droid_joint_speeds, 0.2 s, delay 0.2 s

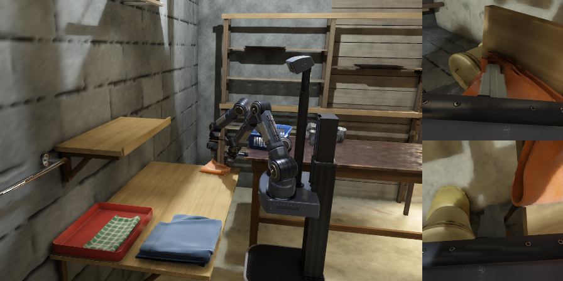R joints -15 50 -57 85 42 64 -40, 512 -325 22, 4 26 -96, 14 95 26, 0. L joints -61 55 -20 104 77 15 -19, 387 -214 27, 22 -54 -81, -2 83 -56, 0. Torso joints 417. Base. Camera 172 1816 770, 15 -95 -27, -99 -17 2

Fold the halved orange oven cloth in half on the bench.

[-0.06, -0.01, 0.01, 0.08, 0.00, -0.06, 0.02, 1.00, 0.00, 0.00, 0.00, 0.00, 0.00, 0.00, 0.00, 1.00, 0.000, 0.000, 0.000, 0.00]
